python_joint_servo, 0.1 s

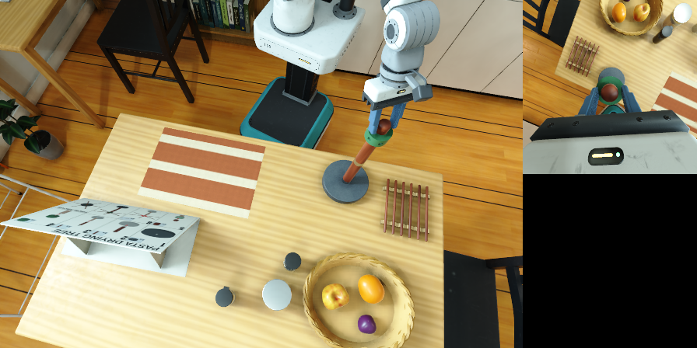R joints -47 21 92 0 49 0, 475 438 1129, 22 23 -95, 73 -69 0, 42. Torso joints 518. Base. Camera 924 382 1719, -32 -20 -93, -50 87 -2
arm.servo_j([-0.812, 0.362, 1.604, -0.001, 0.856, 0.002])
arm.gripper.move(0.042)
torso.move(0.518)
base.move(0.000, 0.000, 0.000)

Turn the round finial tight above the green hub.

arm.servo_j([-0.812, 0.434, 1.475, 0.000, 1.053, 0.001])
